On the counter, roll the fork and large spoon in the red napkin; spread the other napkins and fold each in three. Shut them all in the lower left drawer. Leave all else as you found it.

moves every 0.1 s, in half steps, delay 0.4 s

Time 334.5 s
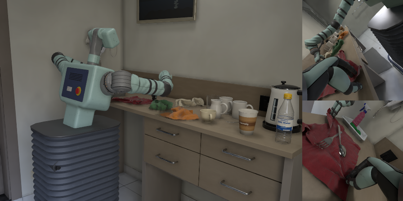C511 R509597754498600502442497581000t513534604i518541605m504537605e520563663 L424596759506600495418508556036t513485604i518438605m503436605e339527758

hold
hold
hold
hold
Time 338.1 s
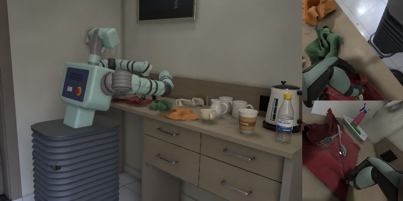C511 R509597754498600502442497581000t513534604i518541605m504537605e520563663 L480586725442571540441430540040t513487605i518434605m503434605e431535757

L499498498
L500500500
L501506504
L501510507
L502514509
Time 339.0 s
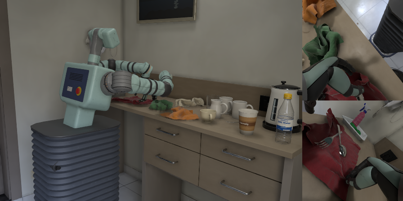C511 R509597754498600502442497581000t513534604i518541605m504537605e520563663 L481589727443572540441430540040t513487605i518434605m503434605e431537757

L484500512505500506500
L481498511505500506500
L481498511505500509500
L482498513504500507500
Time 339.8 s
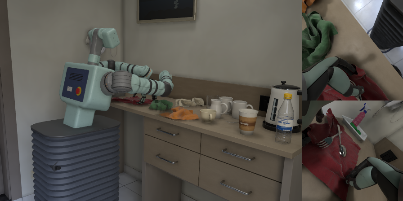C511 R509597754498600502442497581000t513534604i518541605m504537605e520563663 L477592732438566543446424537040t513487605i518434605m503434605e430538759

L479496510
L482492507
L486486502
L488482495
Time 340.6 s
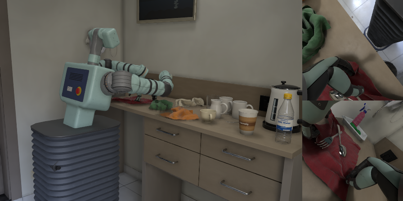C511 R509597754498600502442497581000t513534604i518541605m504537605e520563663 L469590736437564544447423536040t513487605i518434605m503434605e423536763

L497490497
hold
hold
L502498496t500503500i500497500m500497500
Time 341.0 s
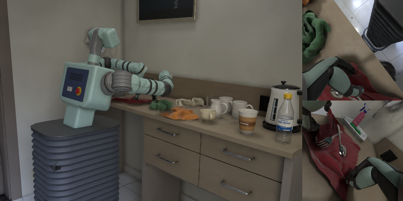C511 R509597754498600502442497581000t513534604i518541605m504537605e520563663 L468587736437564544447423536040t513487605i518434605m503434605e422533763

L506498492t500504500i500496500m500496500
L512500487
L520500483
L522500483499500498500
L521498484496502495500
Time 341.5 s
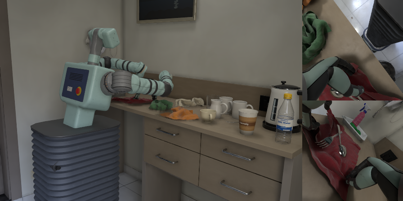C511 R509597754498600502442497581000t513534604i518541605m504537605e520563663 L468587735437564544447423536042t513488605i518433605m503433605e423533763

L512494490491502487500
L506490498486502478500
L501488502483502475500e467536526
L500490503482502476500
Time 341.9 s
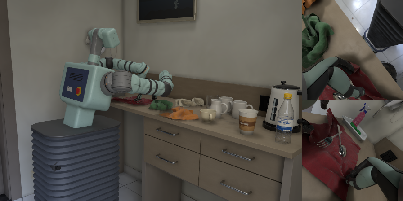C511 R509597754498600502442497581000t513534604i518541605m504537605e520563663 L473587732437565543447424537048t513491605i518430605m503431605e427534760

L500490503482504476500
L498490504485504476500
L492492507483502478500
L488492510482502476500
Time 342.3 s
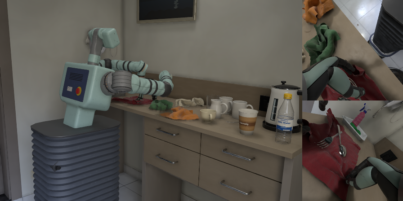C511 R509597754498600502442497581000t513534604i518541605m504537605e520563663 L475586731448576538438436544048t513491605i518430605m503431605e422538764

L486492515482502476500
L486494515483502478500
L485494513482504479500
L486494512483504480500
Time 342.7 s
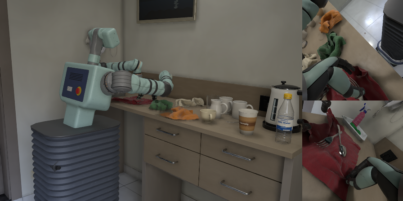C511 R509597754498600502442497581000t513534604i518541605m504537605e520563663 L475585732464589527429454553048t513491605i518430605m503431605e413545769

L491494508488502486500
L495496504493500492500
hold
hold
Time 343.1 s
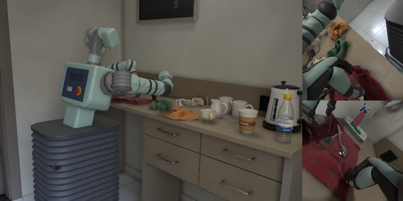C511 R509597754498600502442497581000t513534604i518541605m504537605e520563663 L472584736483598513423478561048t513491605i518430605m503431605e397554774

L500496497500500500500
hold
L499498498t500498500i500502500m500502500
L500500497500506500500t500495500i500503500m500501500
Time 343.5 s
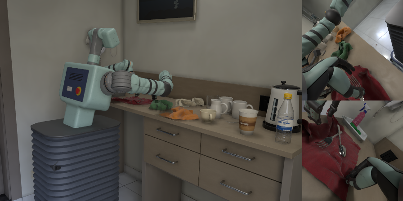C511 R509597754498600502442497581000t513534604i518541605m504537605e520563663 L472584737488599509423485562048t513491605i518430605m503431605e395555774

L503504495500512500500t500498500i500502500m500502500
L509508492501520502500t500495500i500503500
L512510492504526502500t500501500i500500501
L512512492504528502500i500499500
L511512491501528502500i500499500
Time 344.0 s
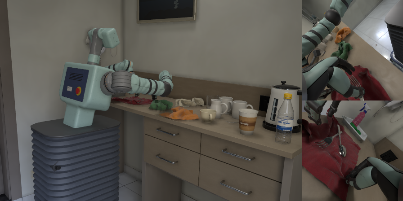C511 R509597754498600502442497581000t513534604i518541605m504537605e520563663 L472585736489599509425486564044t513488605i518432605m503432605e395556774

L509512492501526502500
L508514493501522502500
L505516496503514500500
L500520497
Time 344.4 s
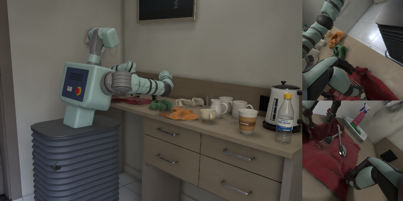C511 R509597754498600502442497581000t513534604i518541605m504537605e520563663 L475588735490599513439483577043t513488605i518433606m503432605e401559772

L497522500
L497520500
L499514498
L499510498
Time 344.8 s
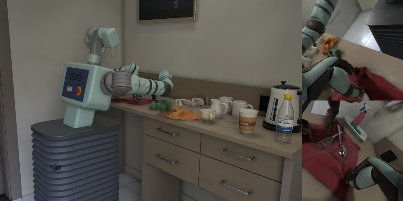C511 R509597754498600502442497581000t513534604i518541605m504537605e520563663 L476591735491598515450482585043t513489605i518432605m503432605e404560771

hold
hold
hold
Lt500495500i500505500m500505500
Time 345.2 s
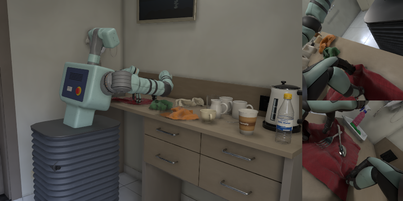C511 R509597754498600502442497581000t513534604i518541605m504537605e520563663 L476596735491598515450482585043t513489605i518432605m503432605e403564771

hold
Lt500495500i500505500
Lt500495500i500505500m500505500
Lt500496500i500505500
Lt500496500i500505500m500504500
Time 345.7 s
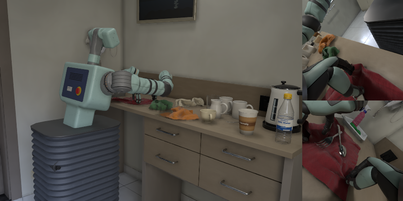C511 R509597754498600502442497581000t513534604i518541605m504537605e520563663 L476597735491598516450482585040t513487605i518434605m503435605e403564771

Lt500495500i500506500m500504500
Lt500495500i500506500m500504500
Lt500495500i500506500m500504500
Lt500495500i500506500m500504500
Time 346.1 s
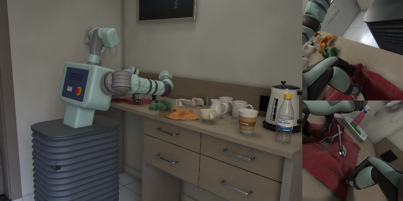C511 R509597754498600502442497581000t513534604i518541605m504537605e520563663 L476597735491598516450482585029t513482605i518441605m503440605e403564771

Lt500495500i500506500m500504500
Lt500495500i500506500m500504500
Lt500495500i500506500m500505500
Lt500495500i500506500m500505500
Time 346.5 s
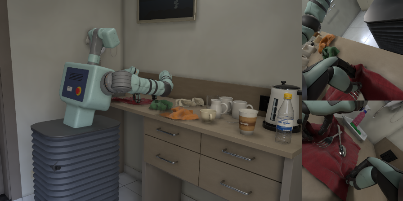C511 R509597754498600502442497581000t513534604i518541605m504537605e520563663 L476597735491598516450482585017t513476605i518448606m503445605e403564771

Lt500495500i500507499m500505500
Lt500494500i500507498m500505500
Lt500494500m500505500
Lt500493499m500505500
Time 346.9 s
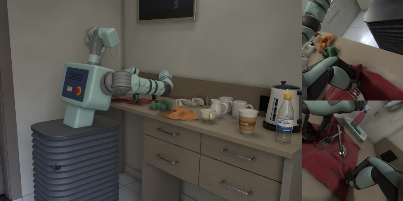C511 R509597754498600502442497581000t513534604i518541605m504537605e520563663 L476597735491598516450482585007t513471605i518454606m503450605e403564771

Lt500491499m500505500
Lt500495499i500501500m500505500
Lm500502500
Lt502483494i498510496m500505497
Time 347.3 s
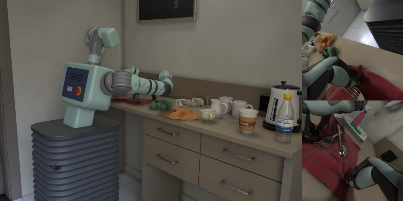C511 R509597754498600502442497581000t513534604i518541605m504537605e520563663 L476597735491598516450482585000t512467606i518457606m503456605e403564771

Lt503473489i497517492m501508495
Lt505466485i497521490m501511494
hold
Lt505469485
Lt505469485
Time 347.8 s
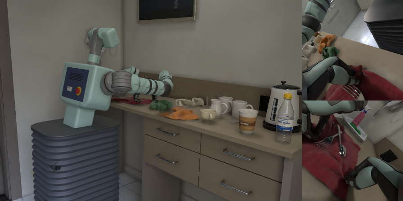C511 R509597754498600502442497581000t513534604i518541605m504537605e520563663 L476597735491598516450482585000t511466606i518457606m503458606e403564771

hold
hold
hold
hold
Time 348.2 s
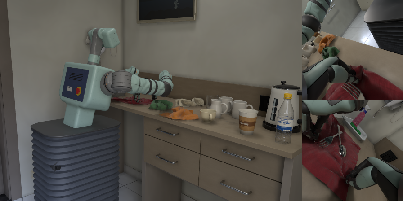C511 R509597754498600502442497581000t513534604i518541605m504537605e520563663 L476597735491598516450482585000t511463605i518459605m504458606e403564771

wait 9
L496492495
L496486493
L496482490
L494480487
L493480485499494498500e500500500
L491480484496490498500
L490484482496486498500
L491484481499486498500
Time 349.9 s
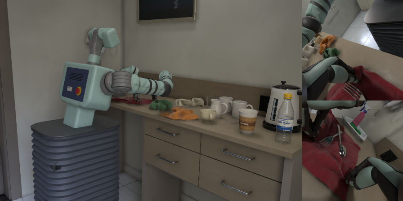C511 R509597754498600502442497581000t513534604i518541605m504537605e520563663 L475594734491598516450482585000t511463605i518459605m504459606e403562771

L493486482497488500500
L494488487497492500500
L496492493499496498500
hold
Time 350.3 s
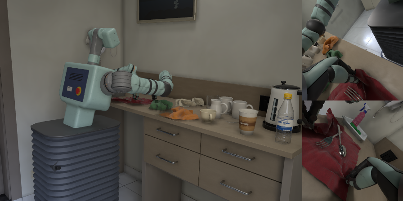C511 R509597754498600502442497581000t513534604i518541605m504537605e520563663 L473591730491599513443484581000t511463605i518459605m504459606e401561772

hold
hold
hold
hold
